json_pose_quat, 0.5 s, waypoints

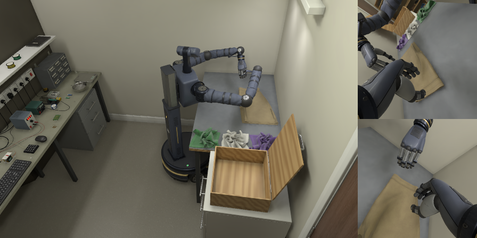R 584 -179 192, 0 0 -100, 63 78 0, 23, tips 15 28 124, 21 65 126, 4 66 125, -13 67 122, -28 68 109. L 592 9 162, 17 -12 -98, 55 83 0, 47, tips 15 -16 124, 21 -77 125, 4 -78 125, -13 -78 122, -27 -80 109. Base. Camera -686 -1689 1517, 26 70 -67, 91 -40 -7
{"right": {"position": [0.584, -0.179, 0.192], "rotation": [0.000, 0.333, 0.943, 0.000], "gripper": 0.023, "thumb": [0.015, 0.028, 0.124], "index": [0.021, 0.065, 0.126], "middle": [0.004, 0.066, 0.125], "ring": [-0.013, 0.067, 0.122], "little": [-0.028, 0.068, 0.109]}, "left": {"position": [0.592, 0.009, 0.162], "rotation": [0.100, 0.286, 0.953, -0.032], "gripper": 0.047, "thumb": [0.015, -0.016, 0.124], "index": [0.021, -0.077, 0.125], "middle": [0.004, -0.078, 0.125], "ring": [-0.013, -0.078, 0.122], "little": [-0.027, -0.080, 0.109]}, "base": [0.000, 0.000, 0.000]}

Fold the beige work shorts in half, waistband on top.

{"right": {"position": [0.582, -0.187, 0.193], "rotation": [0.000, 0.337, 0.941, 0.000], "thumb": [0.015, 0.028, 0.125], "index": [0.021, 0.066, 0.126], "middle": [0.004, 0.066, 0.126], "little": [-0.028, 0.069, 0.109]}, "left": {"position": [0.592, -0.004, 0.163], "rotation": [0.101, 0.296, 0.949, -0.029]}, "base": [0.001, 0.000, 0.008]}
